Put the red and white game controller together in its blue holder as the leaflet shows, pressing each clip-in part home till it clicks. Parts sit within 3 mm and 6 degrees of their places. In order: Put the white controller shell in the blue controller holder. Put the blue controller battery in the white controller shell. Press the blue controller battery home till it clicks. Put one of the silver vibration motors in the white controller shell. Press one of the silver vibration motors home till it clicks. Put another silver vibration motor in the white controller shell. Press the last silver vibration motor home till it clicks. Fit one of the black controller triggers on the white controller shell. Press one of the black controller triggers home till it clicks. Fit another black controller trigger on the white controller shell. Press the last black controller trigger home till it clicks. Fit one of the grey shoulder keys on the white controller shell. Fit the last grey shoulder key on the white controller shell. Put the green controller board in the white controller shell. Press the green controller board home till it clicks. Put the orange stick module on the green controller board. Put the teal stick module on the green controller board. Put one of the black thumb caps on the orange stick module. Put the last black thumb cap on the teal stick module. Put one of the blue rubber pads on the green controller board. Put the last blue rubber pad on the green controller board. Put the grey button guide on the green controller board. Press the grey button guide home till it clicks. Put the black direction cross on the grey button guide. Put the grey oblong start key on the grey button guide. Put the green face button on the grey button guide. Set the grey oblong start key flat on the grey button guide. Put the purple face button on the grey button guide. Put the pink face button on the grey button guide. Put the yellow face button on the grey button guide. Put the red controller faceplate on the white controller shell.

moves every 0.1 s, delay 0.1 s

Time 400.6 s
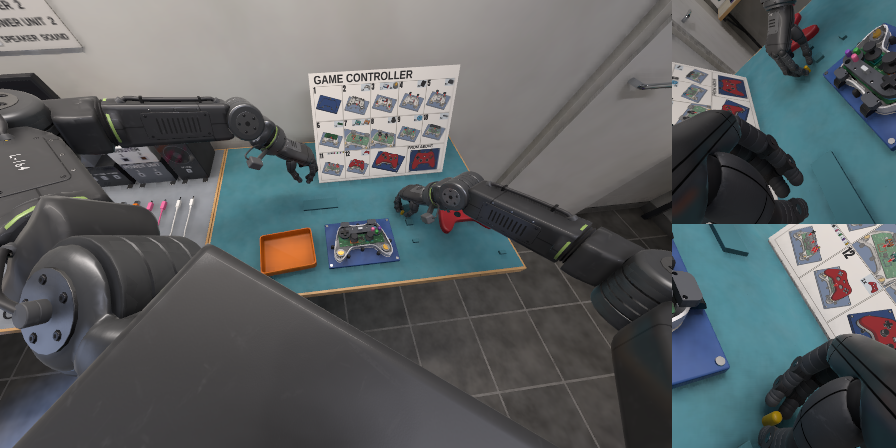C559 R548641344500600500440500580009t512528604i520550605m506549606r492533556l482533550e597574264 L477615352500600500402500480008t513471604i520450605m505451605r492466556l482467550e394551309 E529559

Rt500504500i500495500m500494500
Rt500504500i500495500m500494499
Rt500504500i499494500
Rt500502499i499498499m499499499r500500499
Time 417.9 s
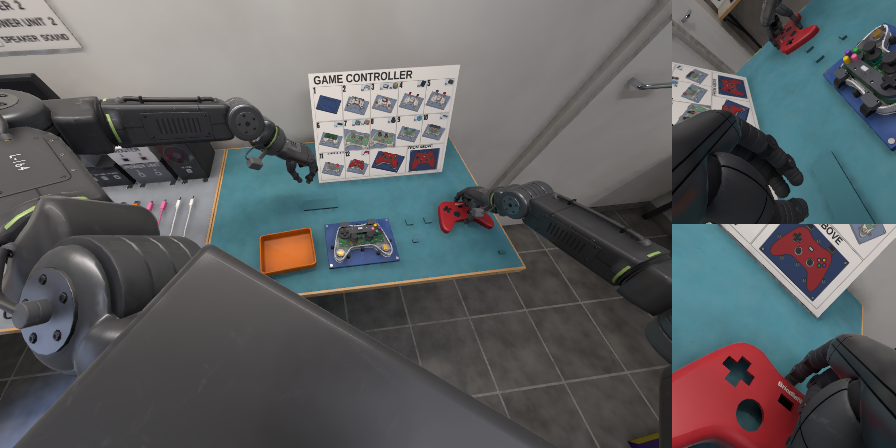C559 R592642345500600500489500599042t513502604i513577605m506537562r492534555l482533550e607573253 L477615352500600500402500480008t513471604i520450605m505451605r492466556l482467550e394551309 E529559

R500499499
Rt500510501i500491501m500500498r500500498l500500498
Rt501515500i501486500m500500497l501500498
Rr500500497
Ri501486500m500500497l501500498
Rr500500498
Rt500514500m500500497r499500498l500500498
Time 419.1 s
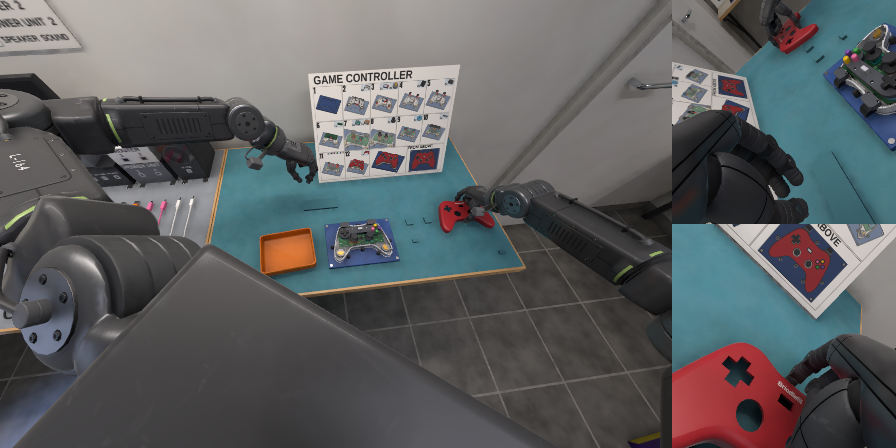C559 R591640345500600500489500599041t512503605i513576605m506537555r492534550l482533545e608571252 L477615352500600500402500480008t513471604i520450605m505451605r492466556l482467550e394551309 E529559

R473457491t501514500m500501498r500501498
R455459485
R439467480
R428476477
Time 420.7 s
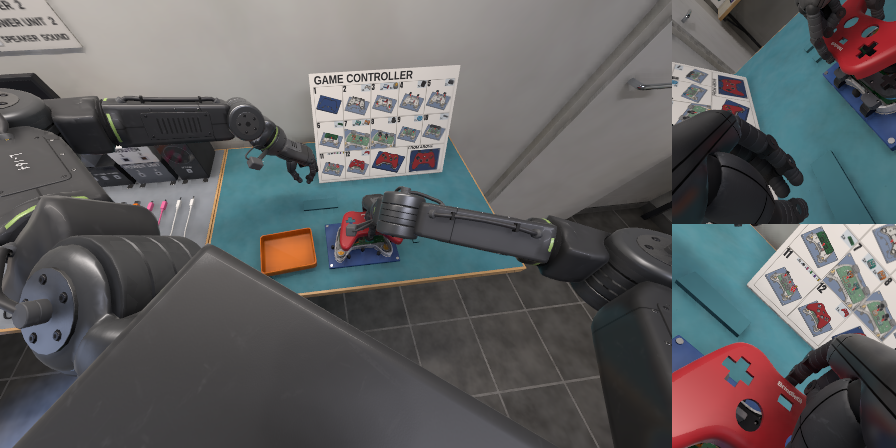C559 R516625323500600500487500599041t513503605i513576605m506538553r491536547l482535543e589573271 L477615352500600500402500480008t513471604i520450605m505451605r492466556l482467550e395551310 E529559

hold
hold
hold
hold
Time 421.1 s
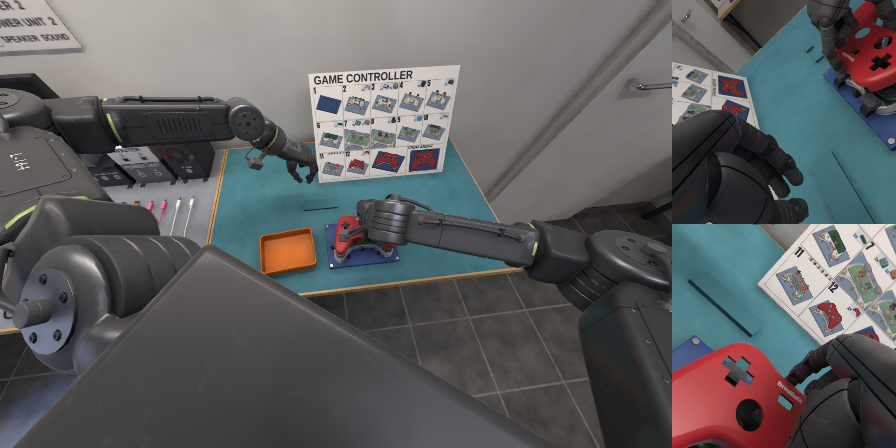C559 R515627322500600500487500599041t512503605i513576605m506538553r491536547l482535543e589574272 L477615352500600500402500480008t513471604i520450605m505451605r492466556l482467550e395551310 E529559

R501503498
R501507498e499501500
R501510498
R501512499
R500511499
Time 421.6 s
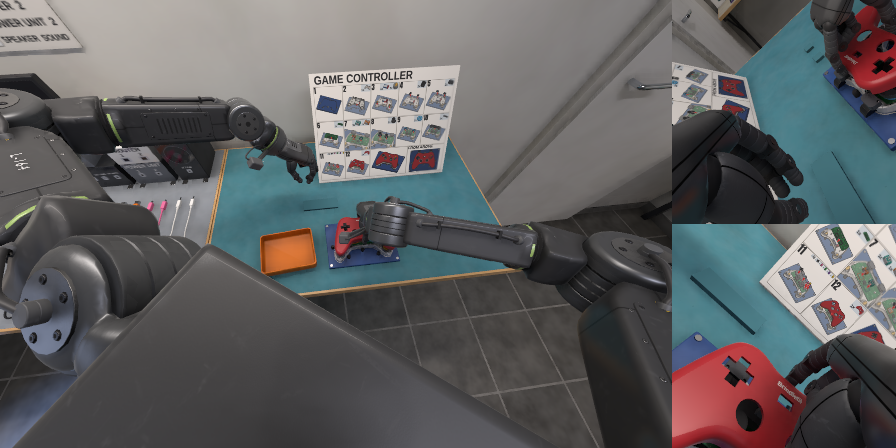C559 R515630322500600500487500599041t512503605i513576605m506538553r491536547l482535543e588575271 L477615352500600500402500480008t513471604i520450605m505451605r492466556l482467550e395551310 E529559

R500510499
R500508498
R500506498
hold
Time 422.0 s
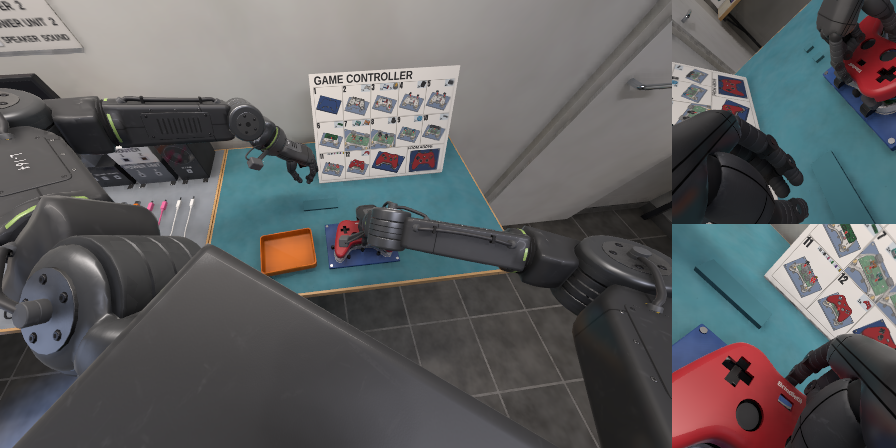C559 R515633322500600500487500599041t512503605i513576605m506538553r491536547l482535543e588577271 L477615352500600500402500480008t513471604i520450605m505451605r492466556l482467550e395551310 E529559

hold
R501500499
hold
hold
R500500499
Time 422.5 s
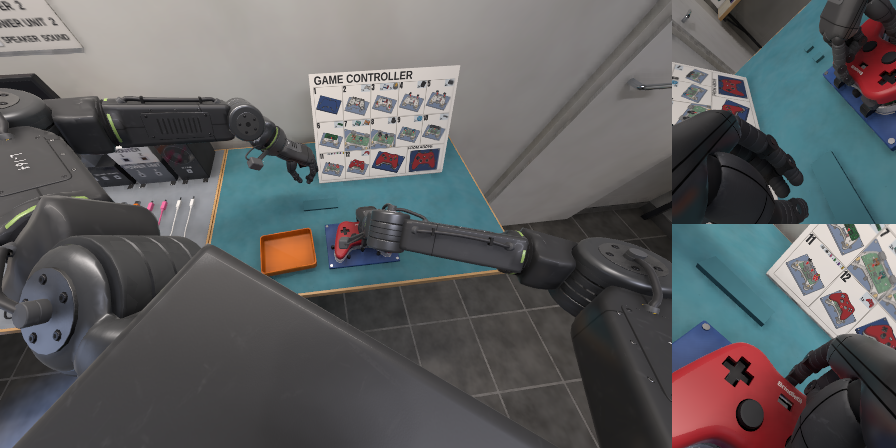C559 R515634322500600500487500599041t512503605i513576605m506538553r491536547l482535543e588577271 L477615352500600500402500480008t513471604i520450605m505451605r492466556l482467550e395551310 E529559

R500501499500501500500
R500503499
R501504499
R501506499
R501506499
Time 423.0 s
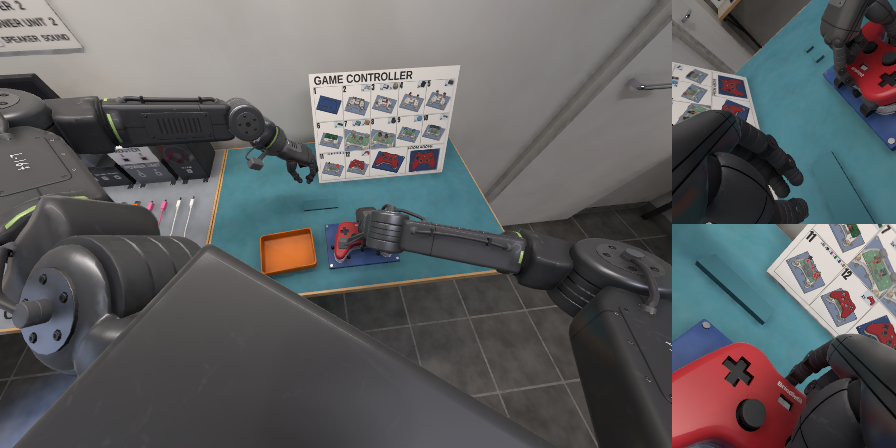C559 R515635322500600500488500599041t512503605i513576605m506538553r491536547l482535543e588578271 L477615352500600500402500480008t513471604i520450605m505451605r492466556l482467550e395551310 E529559

R500506499
R500507499
R500507499
R501506499
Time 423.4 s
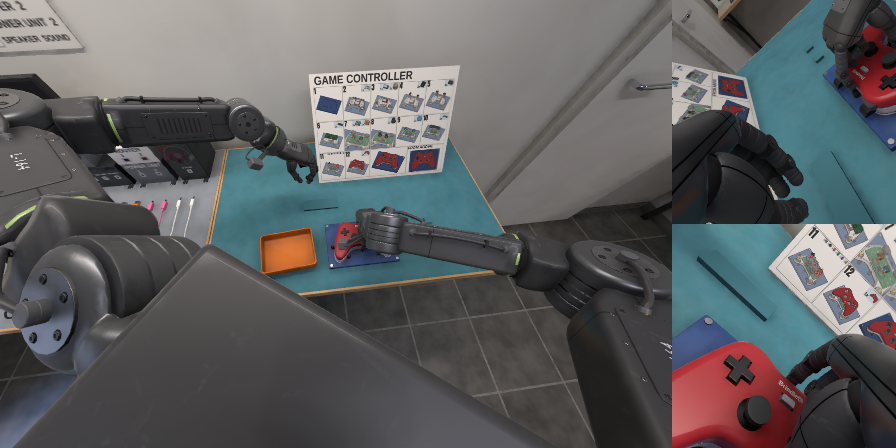C559 R515637323500600500488500599041t513503605i513575605m506538553r491536547l482535543e587580271 L477615352500600500402500480008t513471604i520450605m505451605r492466556l482467550e395551310 E529559

R501499499
hold
hold
hold
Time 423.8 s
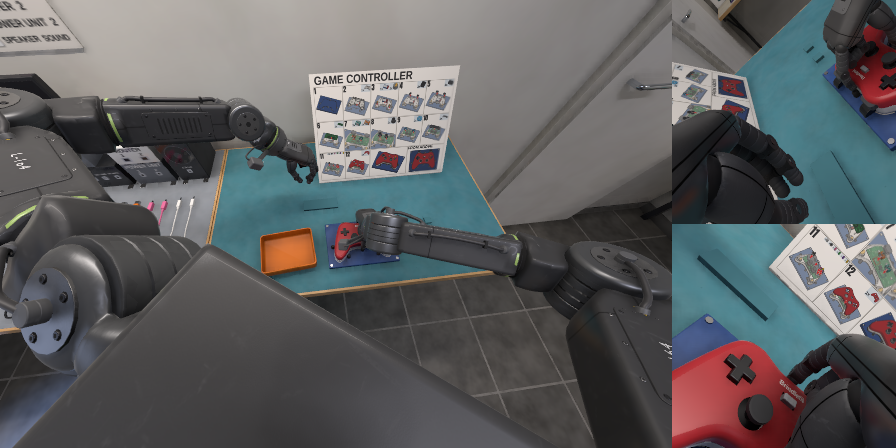C559 R515637323500600500488500599041t513503605i513575605m506538553r491536547l482535543e587579270 L477615352500600500402500480008t513471604i520450605m505451605r492466556l482467550e395551310 E529559

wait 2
Rt501507500i500493500
Rt500499500i500499500
Ri500501500
Rt500499500i500502500
Rt500499500i500502500
Rt500498500i500503500
Rt500495500i500505500m500499504r500499503l500500502
Rm500498506l500499503
Rm500498506r500499506l501498505
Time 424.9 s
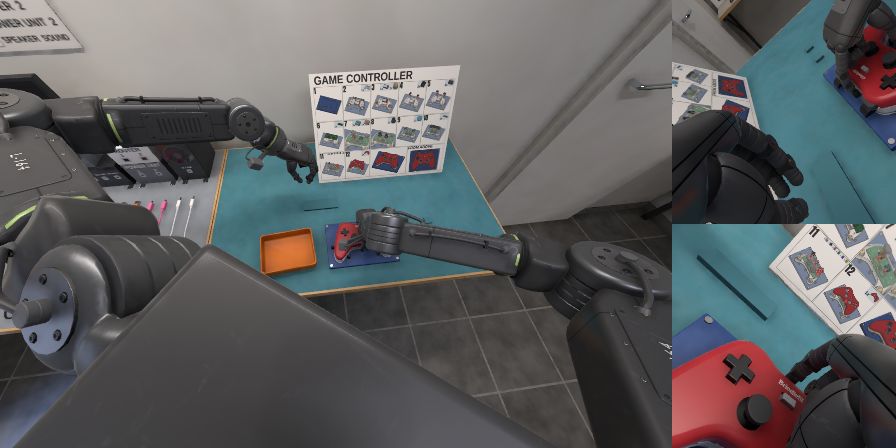C559 R515637322500600500488500599050t513497605i513582605m506537555r491535548l482535544e587579270 L477615352500600500402500480008t513471604i520450605m505451605r492466556l482467550e395551310 E529559

Rm500500505
Rm500501504l500500503
R500498499r500500502l500500501
Rl500500501
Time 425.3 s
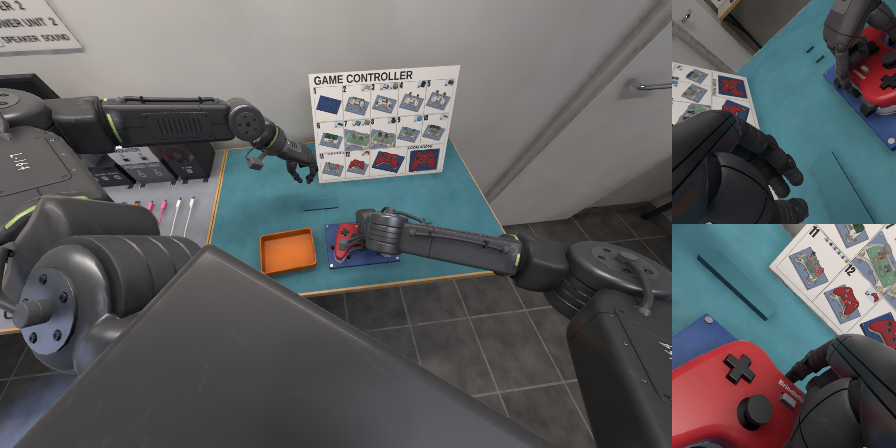C559 R515637322500600500488500599052t513495605i513583605m506537562r491535553l482533549e587579270 L477615352500600500402500480008t513471604i520450605m505451605r492466556l482467550e395551310 E529559

Rl500500501
R501497498r500500501
R501494498l501500501
R502487498l501500501
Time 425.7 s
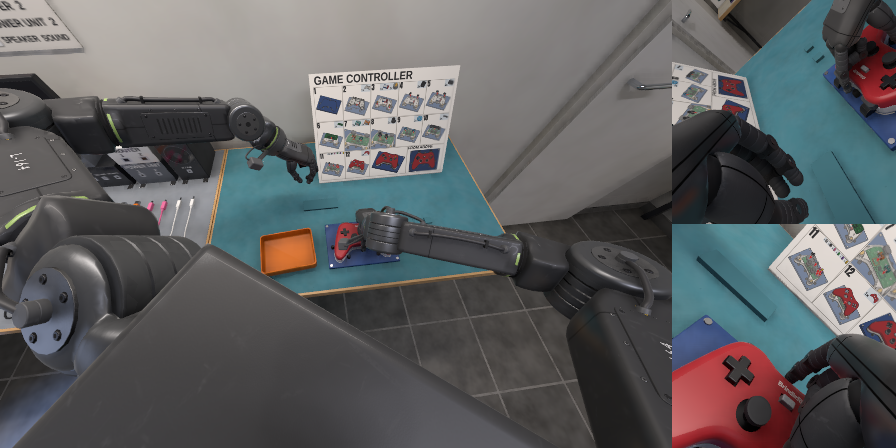C559 R515636322500600500488500599052t513495605i513583605m506537562r491534555l482533549e588579270 L477615352500600500402500480008t513471604i520450605m505451605r492466556l482467550e395551310 E529559

R504477499r500499501
R515468498
R532461497e527472489
R546460496
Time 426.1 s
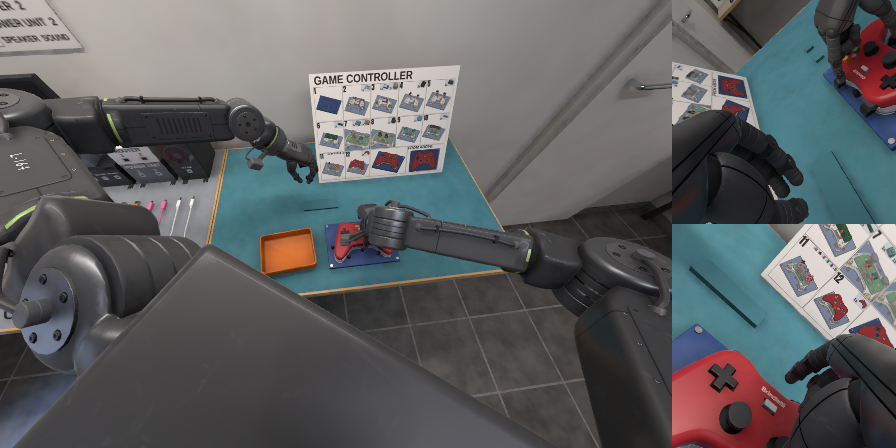C559 R517629322500600500488500599052t513495605i513583605m506537562r491534556l482533550e592574269 L477615352500600500402500480008t513471604i520450605m505451605r492466556l482467550e395551310 E529559

R554464495
R553471495
R548479495
R537488496
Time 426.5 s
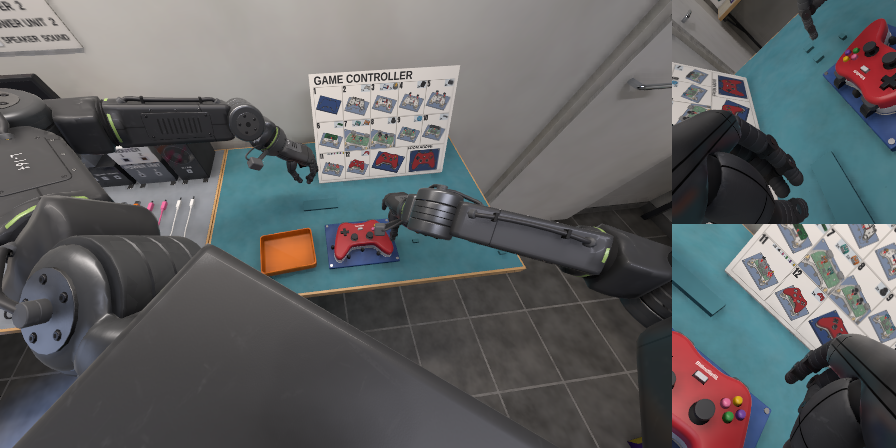C559 R534618321500600501488499599052t513495605i513583605m506537562r491534556l482533550e605566260 L477615352500600500402500480008t513471604i520450605m505451605r492466556l482467550e394551310 E529559

R525496497
R515500498
hold
R503501498
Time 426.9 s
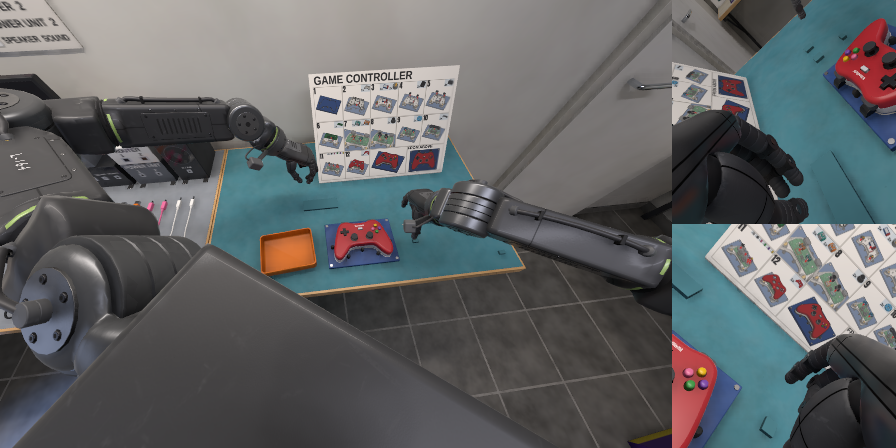C559 R542616321500600500488500599052t513495605i513583605m506537562r491534556l482533550e608565255 L477615352500600500402500480008t513471604i520450605m505451605r492466556l482467550e394551310 E529559

hold
hold
hold
hold
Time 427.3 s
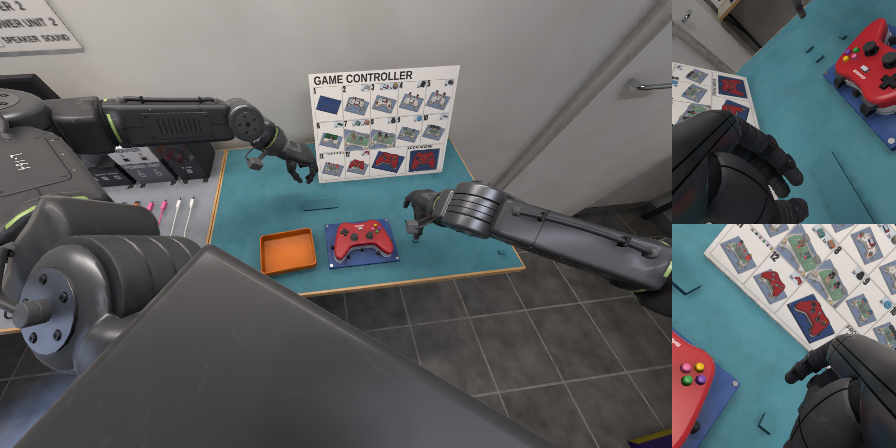C559 R542616321500600500488500599052t513495605i513583605m506537562r491534556l482533550e608565255 L477615352500600500402500480008t513471604i520450605m505451605r492466556l482467550e394551310 E529559

hold
hold
hold
hold
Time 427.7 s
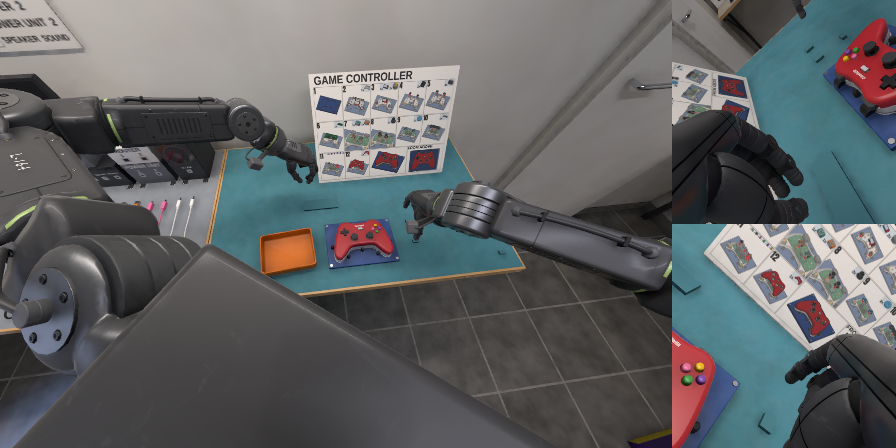C559 R542616321500600500488500599052t513495605i513583605m506537562r491534556l482533550e608565255 L477615352500600500402500480008t513471604i520450605m505451605r492466556l482467550e394551310 E529559

done
